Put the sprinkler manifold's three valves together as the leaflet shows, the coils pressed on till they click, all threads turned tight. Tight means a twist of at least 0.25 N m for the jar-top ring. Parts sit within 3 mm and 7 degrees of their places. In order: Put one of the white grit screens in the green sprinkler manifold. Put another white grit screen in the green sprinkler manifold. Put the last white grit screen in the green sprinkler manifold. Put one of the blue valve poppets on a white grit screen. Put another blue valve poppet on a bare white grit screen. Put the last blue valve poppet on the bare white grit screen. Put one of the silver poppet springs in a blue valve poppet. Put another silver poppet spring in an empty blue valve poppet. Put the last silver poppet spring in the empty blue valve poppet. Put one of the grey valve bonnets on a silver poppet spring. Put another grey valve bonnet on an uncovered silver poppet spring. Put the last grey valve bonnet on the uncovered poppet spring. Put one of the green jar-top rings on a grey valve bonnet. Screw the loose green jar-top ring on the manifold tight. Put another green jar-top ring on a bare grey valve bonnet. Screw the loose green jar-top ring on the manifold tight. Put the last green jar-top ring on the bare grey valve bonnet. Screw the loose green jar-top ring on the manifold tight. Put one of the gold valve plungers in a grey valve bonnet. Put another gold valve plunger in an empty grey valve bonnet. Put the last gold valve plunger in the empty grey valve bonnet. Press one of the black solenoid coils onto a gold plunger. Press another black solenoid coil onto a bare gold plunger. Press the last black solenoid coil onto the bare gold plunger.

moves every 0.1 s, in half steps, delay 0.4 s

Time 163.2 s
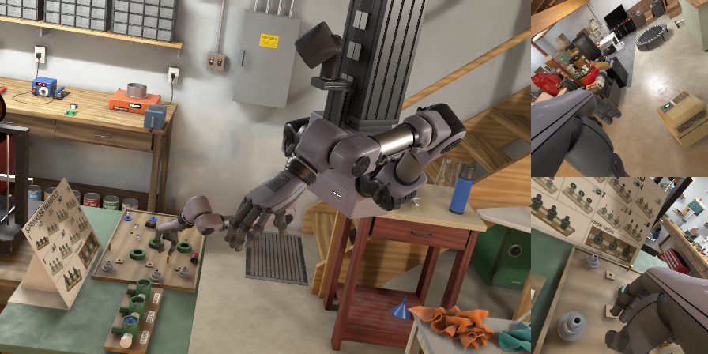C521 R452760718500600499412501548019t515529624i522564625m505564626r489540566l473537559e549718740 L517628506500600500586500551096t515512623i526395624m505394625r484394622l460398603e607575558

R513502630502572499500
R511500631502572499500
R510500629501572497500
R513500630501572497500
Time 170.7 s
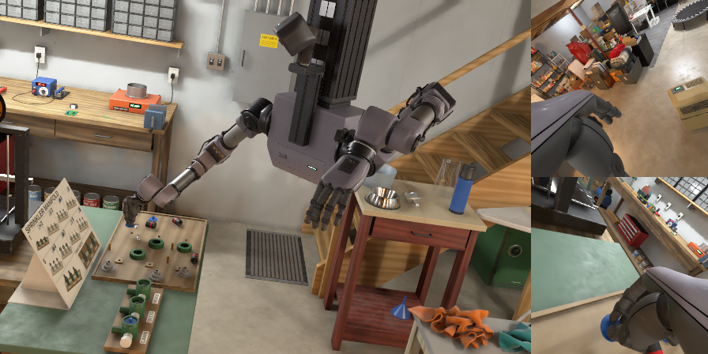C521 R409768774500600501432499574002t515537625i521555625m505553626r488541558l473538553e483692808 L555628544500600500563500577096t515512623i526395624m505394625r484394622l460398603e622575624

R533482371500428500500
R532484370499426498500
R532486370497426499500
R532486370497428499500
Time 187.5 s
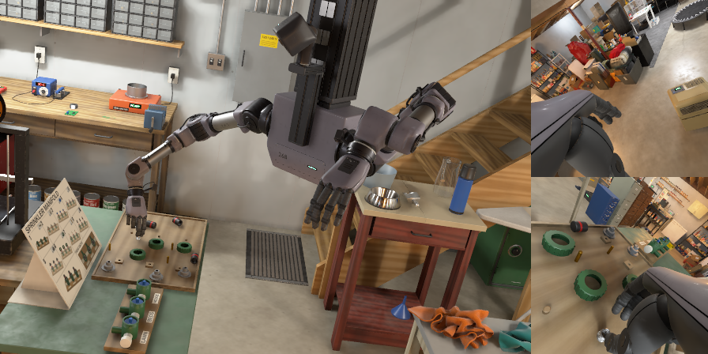C521 R419774770500600500535500406026t515526624i522567625m505567625r489540566l473537559e464672810 L555628544500600500563500577096t515512623i526395624m505394625r484394622l460398603e622575624

R502512499
R502520499
R500522500
R500520500t500501500i500498500m500498500
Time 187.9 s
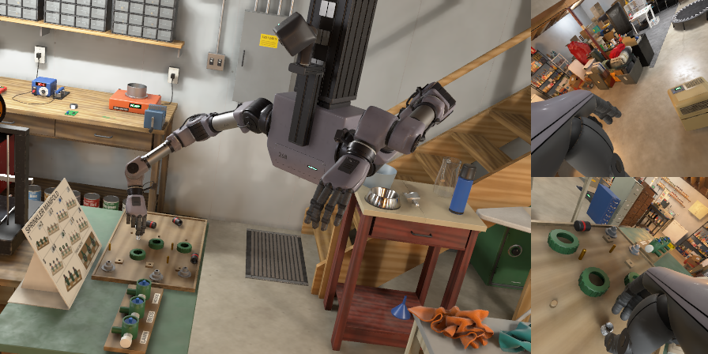C521 R418774773500600500536500407026t515526624i522567625m505567625r489540566l473537559e464672810 L555628544500600500563500577096t515512623i526395624m505394625r484394622l460398603e622575624

R500514500t500505500i499495500m500495500
R500508500t500508500i499491500m500492500
R500504500t500509500i500495500m500496500
Rt500503500i500495500m500495500
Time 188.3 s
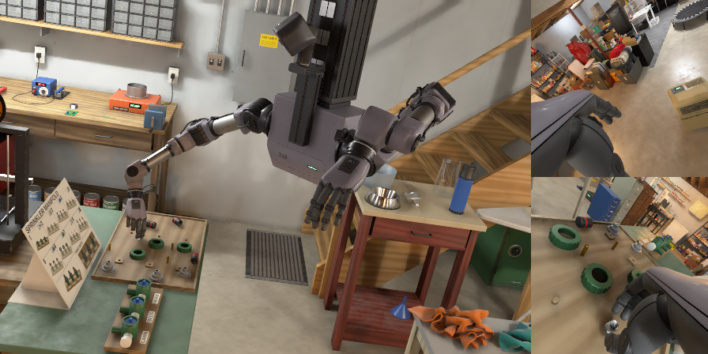C521 R418778772500600500536500407026t515526624i522567625m505567625r489540566l473537559e465676809 L555628544500600500563500577096t515512623i526395624m505394625r484394622l460398603e622575624

Rm500496500
Rt501501499i500497499m500499499
Rt501505499m500500499r500500497l500500498
Rt501507498i500497499m500499499
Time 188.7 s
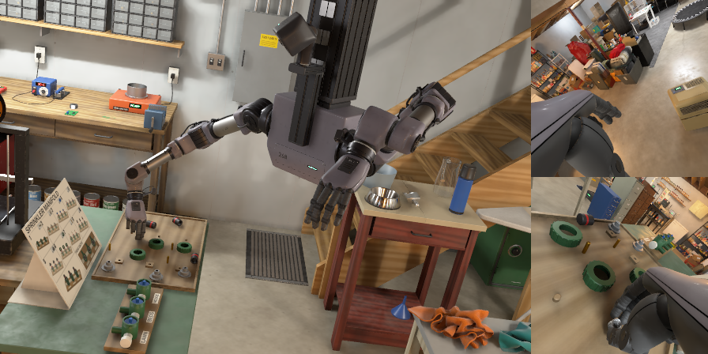C521 R418779772500600500536500407011t515534624i522560625m505561625r489540566l473537559e466679807 L555628544500600500563500577096t515512623i526395624m505394625r484394622l460398603e622575624

Rt500504499i500498500r500500497l500500497
Rr500500497
R501494494t500504499i500496498m500498499l500500498
R504478476i500496498r500501498l500501498
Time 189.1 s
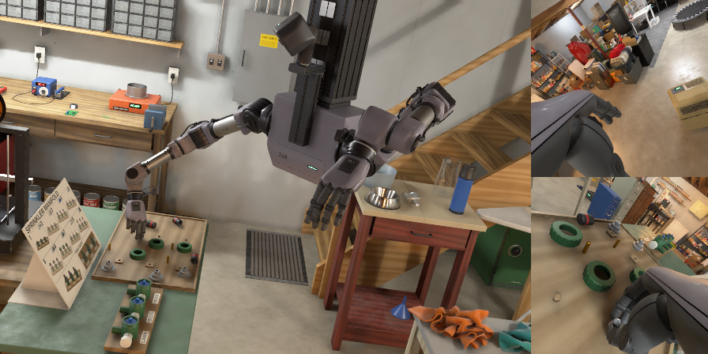C521 R418779772500600500536500407010t515534624i521559625m505559624r489540564l473537558e466679807 L555628544500600500563500577096t515512623i526395624m505394625r484394622l460398603e622575624

R506464451r500501498
R511462414i500497500m500498500l500501498
R518468388
R521472374
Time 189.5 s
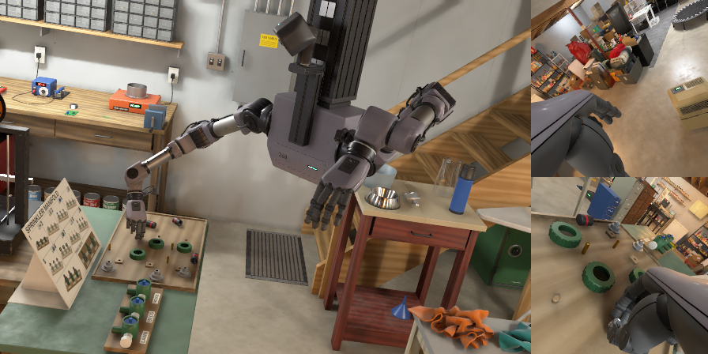C521 R419779772500600500536500407009t515534624i521559625m505559624r489540561l473537556e466678808 L555628544500600500563500577096t515512623i526395624m505394625r484394622l460398603e622575624

R522470372
R521472370t501505499m500498499r500501499
R518472374t501506499i500496499m500497499l500501499
R519474371
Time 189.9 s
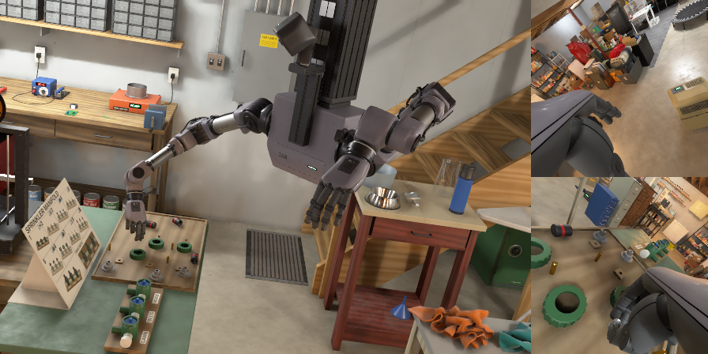C521 R421772753500600500536501407009t515534624i521559626m505558625r488541559l473539554e465675809 L555628544500600500563500577096t515512623i526395624m505394625r484394622l460398603e622575624

R521476374
R521478374
R520478373t501507498r500500499
R521480370i500496498
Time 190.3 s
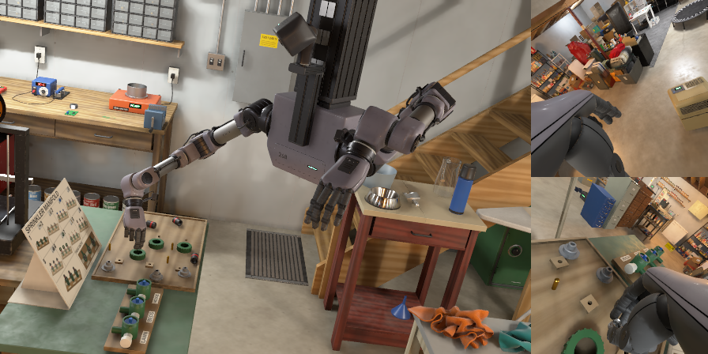C521 R425765727500600500536500407009t515534624i521558626m505558625r488542558l473539553e469687802 L555628544500600500563500577096t515512623i526395624m505394625r484394622l460398603e622575624

R521482370i500495498
R519484371m500497498l500500499
R520486373t501508498m500496498r500501499
R521488370l500501499
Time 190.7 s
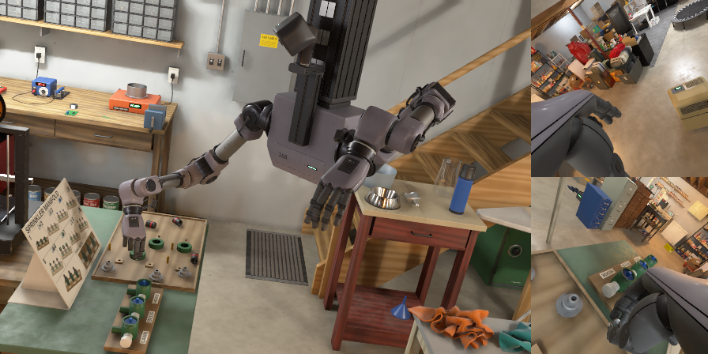C521 R429761701500600500536500407009t515534624i521558626m505558625r488542558l472540553e475705782 L555628544500600500563500577096t515512623i526395624m505394625r484394622l460398603e622575624

R522488372m500497499
R520490373
R520492373
R519492368
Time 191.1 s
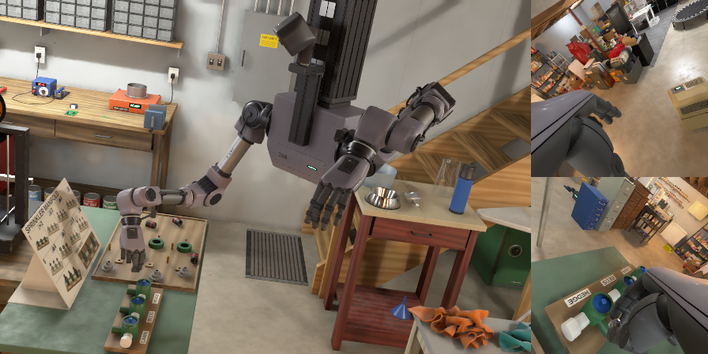C521 R434758674500600500536500407008t515534624i521558625m505558625r488543557l472540552e481714753 L555628544500600500563500577096t515512623i526395624m505394625r484394622l460398603e622575624

R519492371498500501500
R520500377
R518510388
R514520412
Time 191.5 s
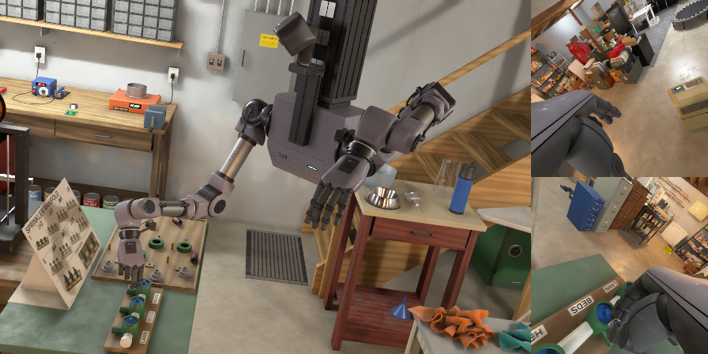C521 R438756648500600500536500407008t515535624i521558625m505558625r488543556l472540551e486711725 L555628544500600500563500577096t515512623i526395624m505394625r484394622l460398603e622575624

R507524445
R502518477
hold
hold
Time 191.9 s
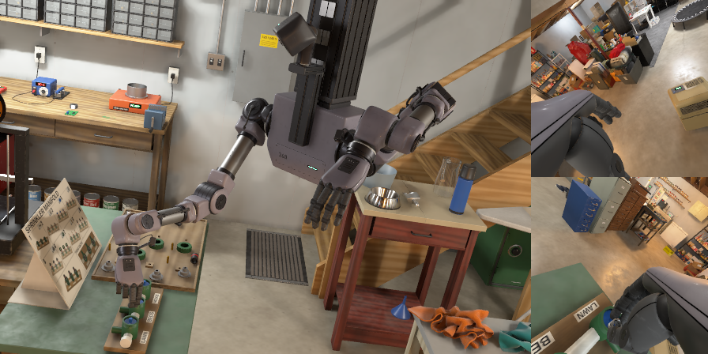C521 R442757623501600500536500407008t515535624i521558625m505558625r488543556l472540551e486699704 L555628544500600500563500577096t515512623i526395624m505394625r484394622l460398603e622575624

hold
hold
R499502503
R501506502
